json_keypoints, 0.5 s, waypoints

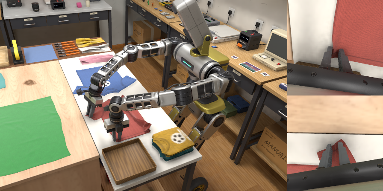R 656 -81 876, 30 7 -95, 23 -97 0, 16. L 587 144 874, 0 0 -100, -100 1 0, 17. Base. Camera 905 961 1767, -39 -71 -58, -89 45 5
{"right": {"points": [619.9, -89.2, 990.5, 652.1, -62.9, 876.5, 660.3, -98.3, 876.4]}, "left": {"points": [586.7, 143.9, 994.3, 568.2, 144.3, 874.3, 605.6, 143.7, 874.3]}, "base": [0.0, 0.0, 0.000]}

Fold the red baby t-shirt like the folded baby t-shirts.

{"right": {"points": [616.9, -89.5, 985.5, 649.9, -67.0, 871.5, 656.4, -94.4, 871.4]}, "left": {"points": [581.7, 144.5, 990.3, 568.0, 144.7, 870.3, 595.3, 144.3, 870.3]}, "base": [-0.1, 0.0, 0.000]}
